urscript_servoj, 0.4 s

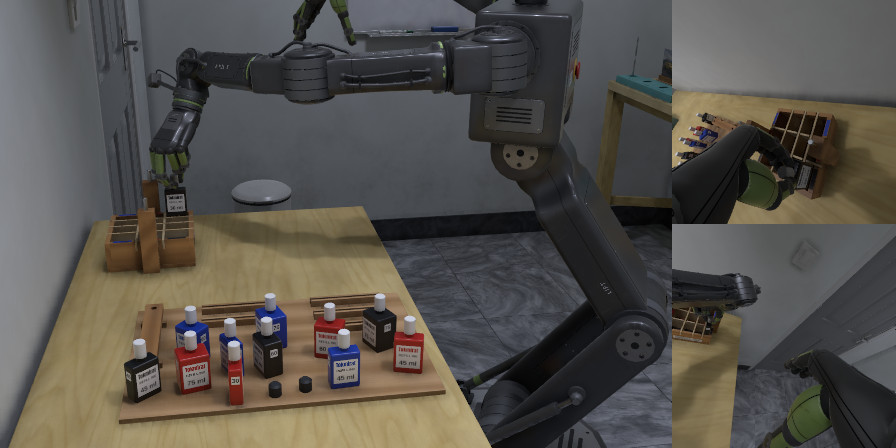R joints 116 10 -80 100 -99 100 -91, 424 52 386, 0 0 -100, 100 0 0, 96, tips 15 -12 123, 21 106 124, 4 106 125, -13 107 122, -28 104 102. L joints 86 23 -91 45 61 -94 103, 644 303 134, -4 -14 -99, -15 -98 15, 9, tips 15 -36 124, 23 -61 125, 7 -59 124, -10 -43 56, -22 -42 51. Torso joints 428. Base. Camera -165 1526 611, 33 -87 -37, -93 -36 0
servoj([2.0248, 0.1673, -1.3922, 1.7443, -1.7362, 1.7459, -1.5968]) # right
rq_move(0) # right
set_thumb([0.015, -0.012, 0.123]) # right
set_index([0.021, 0.106, 0.124]) # right
set_middle([0.004, 0.106, 0.125]) # right
set_ring([-0.013, 0.107, 0.122]) # right
set_little([-0.028, 0.104, 0.102]) # right
servoj([1.5030, 0.3956, -1.5801, 0.7862, 1.0689, -1.6330, 1.8028]) # left
rq_move(232) # left
set_thumb([0.015, -0.036, 0.124]) # left
set_index([0.023, -0.061, 0.125]) # left
set_middle([0.007, -0.059, 0.124]) # left
set_ring([-0.010, -0.043, 0.056]) # left
set_little([-0.022, -0.042, 0.051]) # left
set_torso([0.428])
set_base([0.000, 0.000, 0.0000])

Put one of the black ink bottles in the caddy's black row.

servoj([1.4841, 0.3912, -1.5788, 0.7768, 1.0612, -1.6151, 1.8079]) # left
rq_move(255) # left
set_thumb([0.017, -0.045, 0.121]) # left
set_index([0.023, -0.056, 0.123]) # left
set_middle([0.006, -0.056, 0.123]) # left
set_little([-0.021, -0.041, 0.051]) # left
set_base([0.000, 0.000, -0.0001])
